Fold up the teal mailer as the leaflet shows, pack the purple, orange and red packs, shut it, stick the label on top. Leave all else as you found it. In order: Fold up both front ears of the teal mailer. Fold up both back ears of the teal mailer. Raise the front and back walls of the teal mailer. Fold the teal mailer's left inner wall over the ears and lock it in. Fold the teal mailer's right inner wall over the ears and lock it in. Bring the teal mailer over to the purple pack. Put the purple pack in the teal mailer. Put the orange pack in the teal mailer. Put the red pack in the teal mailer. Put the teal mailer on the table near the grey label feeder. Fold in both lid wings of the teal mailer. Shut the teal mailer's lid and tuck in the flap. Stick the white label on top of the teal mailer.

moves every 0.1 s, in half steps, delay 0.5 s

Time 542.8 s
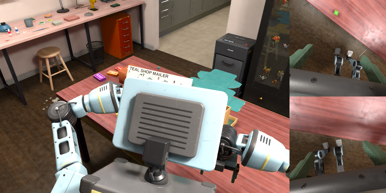C535 R565712409500600499594500465110e630667367 L484701467500600499593500464110e411659449

hold
R500496500e499508503 L500496500e502506503
R500484500e498516508 L500484500e506516508
R500470500e497514509 L500470500e506512508
R500458500502500499500e495504511 L500456500e510500508
R502448499e492496510 L499446498e511492505
R502456499e493490507 L499456498e509488503
R500466500e493486504 L500466500e506486501
R500462500e493480504 L500462500502500499500e506478501
R500464500e494480502 L500464500e504478499
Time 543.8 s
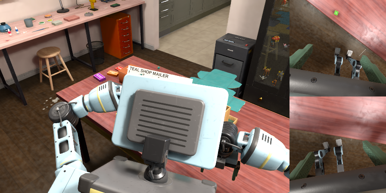C535 R565707409499600500594500465110e630670369 L484696467500600500593500464110e412661450

R500462500e492480503 L500462500500500500500e507478500
R500458500e493474500 L500458500e508474497
R500458500e491472501 L500458500e508470497
R500456500e491474501 L502458499e508470497
R500460500e491478501 L502462499e508474497
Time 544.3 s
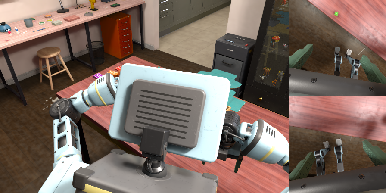C535 R565695409500600500594500465110e628666370 L484684467500600501593500464110e414657450

R500472500e490484500 L500472500e507480496
R500486500497500499500e492494498 L498488501498500501500e505492497
R501498502e496504501 L501500502e506502498
Re498508501
hold
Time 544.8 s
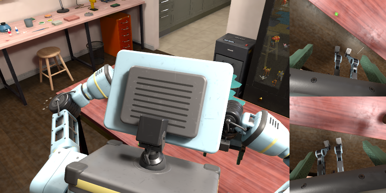C535 R565683409500600500594500465110e626660371 L484672467500600500593500464110e416650450

hold
hold
hold
R497500499501502502500
R493500497501502504500
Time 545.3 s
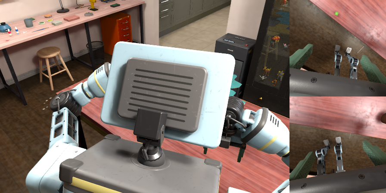C535 R565681409500600499594500465110e624659370 L484670467499600499593500464110e417648449

R488500496497502507500
R483500497497504509500e502494499
R478502496496506512500e505492494
R473502492496508515500e505494494
R467500491494510519500e504494495
R462498490493512522500e505494494
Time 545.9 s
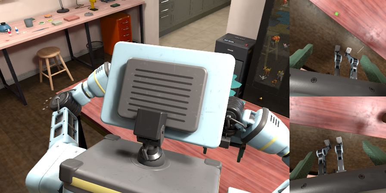C535 R565681409498600499594501465110e625659370 L484670467500600500593500464110e417648449

R458494488491514526500e504494492
R454494485487516528500e506494491
R451490488486518529500e506492491
R448484487483522531500e506492491
R445476487479526533500e508490487
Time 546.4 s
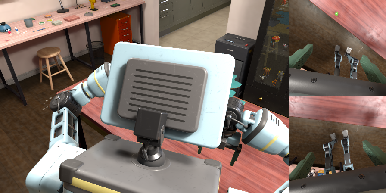C535 R558682407486599495590511459110e625658369 L484670467500600500593500464110e417648449

R443474488476528536500e507494488
R443466490474530537500e508494487
R444460497471532539500e508492487
R445450501466536540500e508490487
R450444508462540540500e509492484
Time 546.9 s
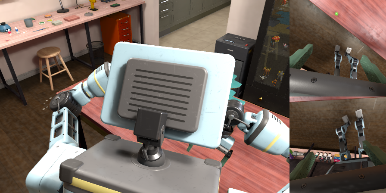C535 R545679404459591488577527442110e627655367 L484670467500600500593500464110e417648449

R455438516459542543500e511490480
R465436526457544544500e509492482
R474434540453546544500e509494482
R485434549448546545500e508494483
R496434561444550545500e508492483
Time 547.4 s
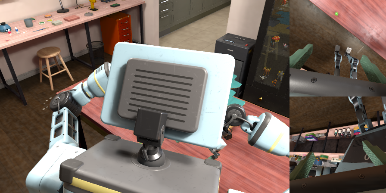C535 R530669402427567484545529415110e629653364 L484670467500600500593500464110e417648449

R509442574442552547500e509494482
R523448581442552547500e510490479
R540458587439552546500e508492480
R555472591438554547500e508496480
R568486594437556550500e508496480
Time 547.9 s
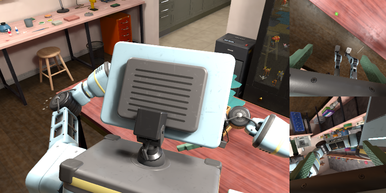C535 R521651411404528500498495400110e631650360 L484670467500600500593500464110e417648449

R582498592436556551500
R593516587434558552500
R600532580435558554500
R605548569434558557500
R604562557433558558500
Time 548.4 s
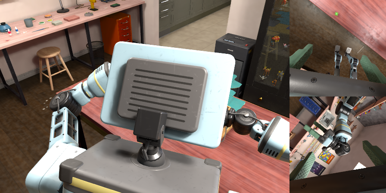C535 R529639433409498542469435431110e633648355 L484670467500600500593500464110e417648449

R602574544432558560500
R597580529434560559500e500494500
R588586513436560558500e498490504
R572586499439558556500e495490511
R559586487442558554500e496496512
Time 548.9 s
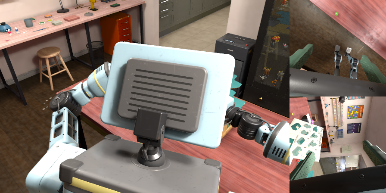C535 R555645456446501584494400498110e635647350 L484670467500600500593500464110e417648449

R545582474446556549500e496496512
R532576466448554545500e494496516
R524566460449550539500e494496516
R513562452451548535500e494498516
R507552449455546530500e492496517
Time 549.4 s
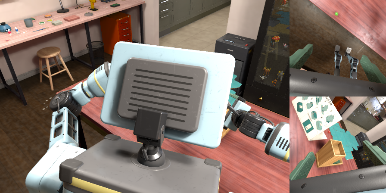C535 R580667462487540591559429540110e634646350 L484670467500600500593500464110e417648449

R503542447458542524500e495496513
R498534448459540521500e495492513
R496530447462536519500
R492522450464532515500
R492516452467530512500
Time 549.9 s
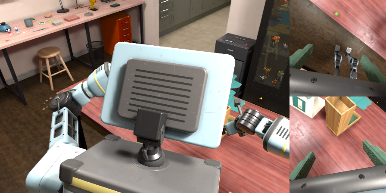C535 R588688452503577564595478522110e633645354 L484670467500600500593500464110e417648449

R492510457472526509500
R492508460474522508500
R492506464477518506500
R495502472481514503500
R494500477483512504500
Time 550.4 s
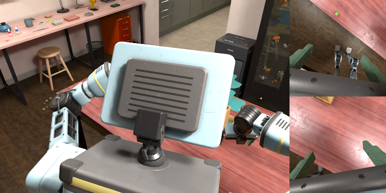C535 R588697437503595530599500489110e631644358 L484670467500600500593500464110e417648449

R496500483487508502500
R497500488491506501500
R498500494
hold
hold
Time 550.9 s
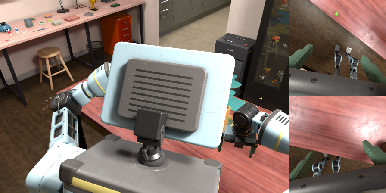C535 R586698427501600507595501470110e631644360 L484670467500600500593500464110e417648449

hold
hold
L502502499499500498500
L506502498498498497500
L509504496497498495500
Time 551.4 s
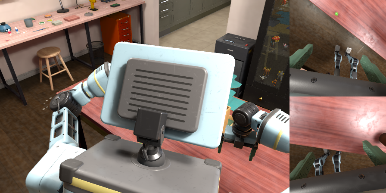C535 R585698424500600500594500465110e630644360 L484670467500600500593500464110e417648449

L514504493496498493500e500498500
L518506490496498491500e497498499
L519506489495498489500e497500499
L524506489492496488500e500500500
L527506486491494487500e500500500
L532506483492494484500e497502499
L535506481489492481500e497502499
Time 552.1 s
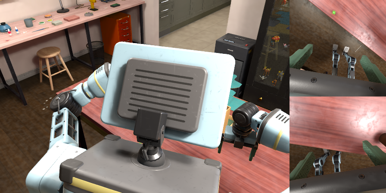C535 R585698424500600500594500465110e630644360 L486671466503600497594496466110e417648449

L537504480487492480500e497502499
L538502477484490480500e493502497
L541500475483488478500e491502497
L544498475480486477500e494502499
L545496474477486477500e494504499
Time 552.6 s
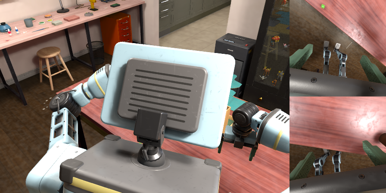C535 R585698424500600500594500465110e630644360 L493672462515598491594483470110e416649449

L548488475476484475500e497502499
L550486474473482475500e491502497
L548484475472478476500e491504497
L548476477469476475500e491504497
L548476482464476476500e494506499
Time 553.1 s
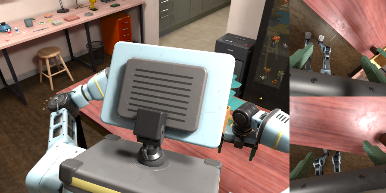C535 R585698424500600500594500465110e630644360 L504673456535591478591461485110e415649449

L547472487462474475500e494506499
L544466494460470474500e488504496
L542462501459468475500e488504496
L539462507454468475500e491504497
L536464517451466478500e491506497
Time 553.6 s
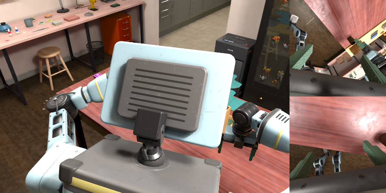C535 R585698424500600500594500465110e630643360 L517668449560573466580441514110e413650448

L531464527449464479500e491506497
L527468537447462478500e491506497
L523472545443460481500e491506497
L519478553440458483500e493506497
L515488558436458483500e493506497
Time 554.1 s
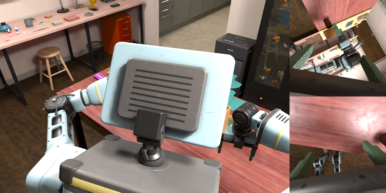C535 R585698424500600500594500465110e630644360 L529659448583542463556440558110e411651448

L510498561431456484500
L506512562428456486500
L500522558424458484500
L499532552421460483500e507508503
L497540546418462483500e512504504
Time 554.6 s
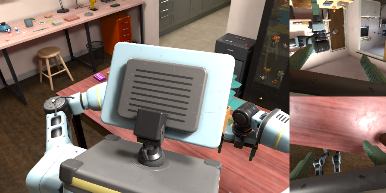C535 R585698424500600500594500465110e630644360 L536651458598511484518476595110e409652447

L496542537420462479500e512502504
L493546529424464477500e513502505
L490548521427466477500e513502505
L486546519428466476500e512500504
L482540517432466474500e512494504
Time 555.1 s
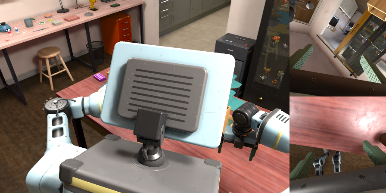C535 R585698424500600500594500465110e630644360 L538655474598500522481545587110e409654447

L477544516432466471500e509496503
L472542516434464470500e507494503
L467538515438462469500e508492502
L461540514438460469500e506490501
L457538515440456468500e506488501
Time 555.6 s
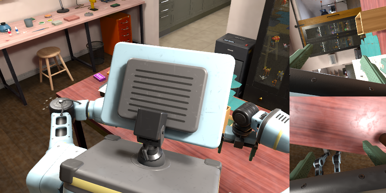C535 R585698424500600500594500465110e630644360 L536668482586508551476593526110e413654448

L454536514443454469500e503486501
L449532510444452468500e497486499
L445532508444450468500e492484498
L443530505447450468500e493482497
L442526500453448469500e491482497
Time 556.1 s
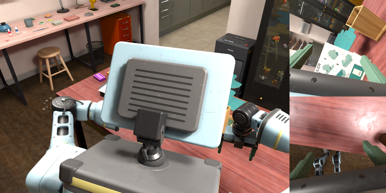C535 R585698424500600500594500465110e630644360 L527679486569524568505592462110e414653449

L441526494455446473500e491484497
L441524492458446473500e492482496
L443520488460446474500e489482495
L444518482464444476500e495482496
L445518479467446479500e492486496
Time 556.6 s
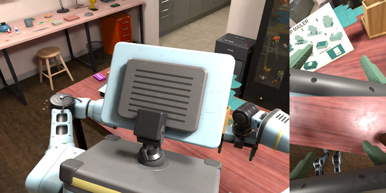C535 R585698424500600500594500465110e630644360 L513688489545546576553554435110e413649448

L448512477470448481500e487484495
L449512472472448483500e489486495
L453508469474448486500e492484496
L455508470477450487500e494484495
L458502470480454489500e491484494
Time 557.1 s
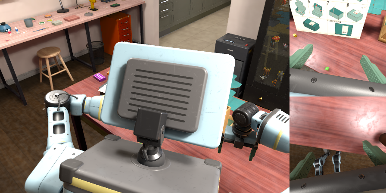C535 R585698424500600500594500465110e630644360 L497695486521568571591514460110e410644447

L459506468480456492500e489492495
L463504467482458495500e491494497
L468494471487460495500e495484496
L470498470488464496500e492488496
L471498471489466498500e493492497
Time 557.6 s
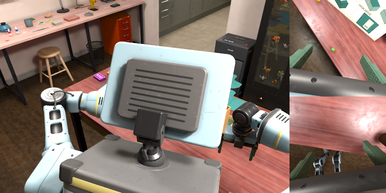C535 R585698424500600500594500465110e630643360 L484697478501582557600494507110e408640446

L475496474489468498500e496496498
L478496474490472500500e496496498
Re500498500 L479498476491476501500e495494496
L481496479493478500500e495494496
L485496481496480501500e496496498
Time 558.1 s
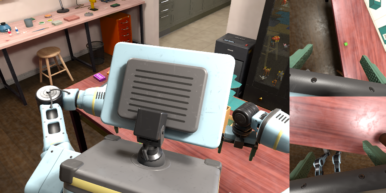C535 R585698424500600500594500465110e630644360 L474697470487590541589492545110e405637444

L488494486496484501500e501492497
L491498487496486501500
L492496488497490502500
L494494492498494501500
L495500496498496501500
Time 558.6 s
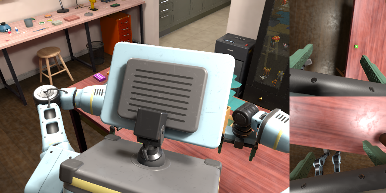C535 R585698424500600500594500465110e630643360 L468697463478593528574497567110e404636443

hold
L500500500500498500500
hold
hold
hold
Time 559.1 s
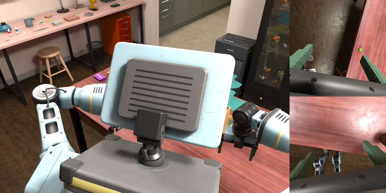C535 R585698424500600500594500465110e630643360 L465695460474594523566500575110e403635443

hold
B500501500
B501503500
B501504499
B501505499
B501506499
B501507499
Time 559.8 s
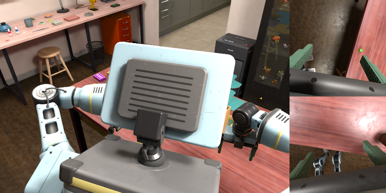C535 R585698424500600500594500465110e630643360 L465695460474594522565500576110e403635443

B502508498
B502509498
B502511498
B502512498
B503513498
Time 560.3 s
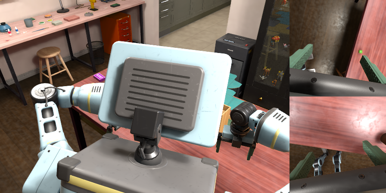C535 R583698425500600500594500465110e628643361 L463695461474594522565500576110e401635444

B503514497
B503515497
B503516497
B504517497
B504519496
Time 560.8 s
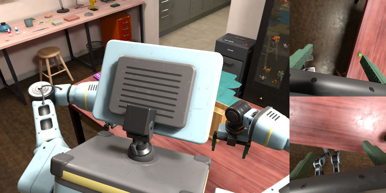C535 R579698428500600500593500464110e624643363 L459695464474594523566500575110e398635448

B504520496
B504520496
B505521496
B505522496
B505524496
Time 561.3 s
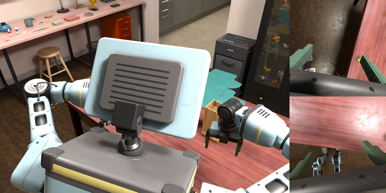C535 R572698431500600500593500463110e617643366 L453695469474594523567500575110e392635453

B505525496
B505525495
B505526495
B506527495
B506528495
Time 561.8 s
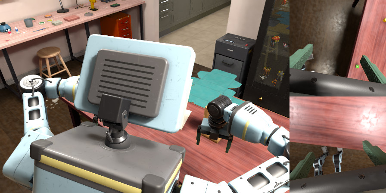C535 R564698437500600500592500461110e608643371 L445695477475594523568500574110e384635461

B506529494
B506530494
B507531494
B507531495
B507532494
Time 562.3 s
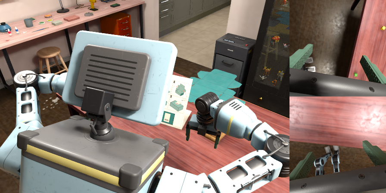C535 R553698443500600500592500460110e596643376 L435695485475594524569500572110e374635471

B507533494
B507534494
B507534494
B507534493
B507535493
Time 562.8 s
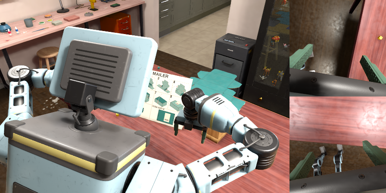C535 R541698451500600500591500458110e583643383 L424695496476594524571500571110e363635483

B508536493
B508537493
B508537493
B508538493
B508538493
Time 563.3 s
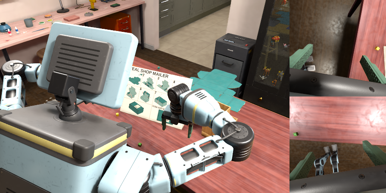C535 R528698460500600500590500455110e568643391 L412695508476594525572500569110e351635496

B508538493
B508539493
B508540493
B509540492
B509540492
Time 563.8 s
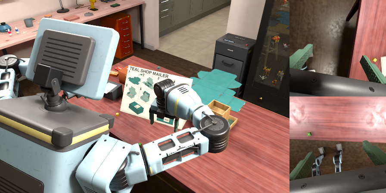C535 R514698471500600500588500453110e552643400 L400695521477594526574500567110e338635511

B509541492
B508541493
B508540493
B509540492
B509541492
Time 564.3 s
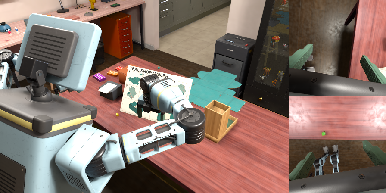C535 R499698482500600500587500451110e536643411 L386695536478594526576500565110e324635527

B509542492
B509542493
B509542492
B509541492
B509541492
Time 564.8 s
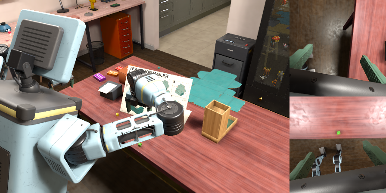C535 R485698494500600500585500448110e519643422 L373695551478594527578500563110e311635544

B509541493
B508541492
B508541492
B509541492
B509541493
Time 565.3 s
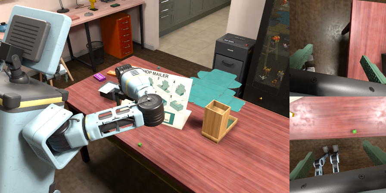C535 R470698507500600500584500446110e502643434 L360695567479594527580500560110e298635562

B509540493
B508540493
B508540492
B508539492
B509539493
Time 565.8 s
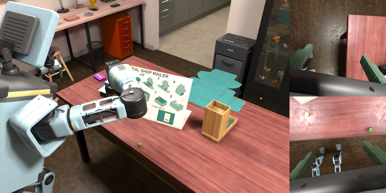C535 R456698520500600500582500443110e486643446 L348695583480594528581500558110e285635580

B508538493
B508539493
B508538493
B508537493
B508537493
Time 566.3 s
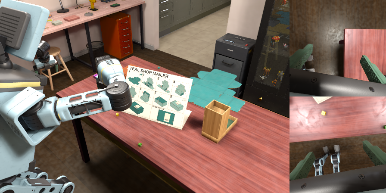C535 R442698533500600500581500441110e470643458 L336695600481594529583500556110e274635598

B508536493
B508536493
B507535493
B507534494
B507534494
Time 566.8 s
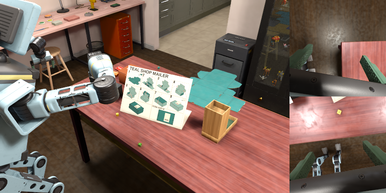C535 R430698546500600500579500439110e456643470 L326695615482594529585500553110e263635616

B507533494
B507532494
B507532494
B506531494
B506530494
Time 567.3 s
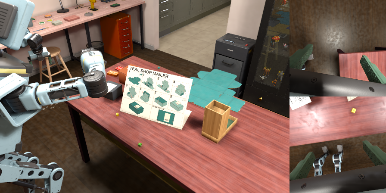C535 R419698558500600500577500437110e443643482 L316695630482594530586500551110e254635632

B506529495
B506528495
B506527495
B506526495
B505526495
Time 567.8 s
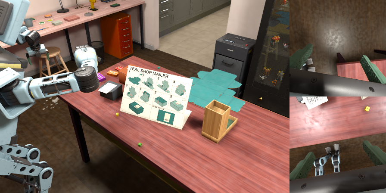C535 R409698569500600500576500435110e431643493 L308695644483594530587500549110e245635648

B505525495
B505524496
B505522496
B505521496
B504521496
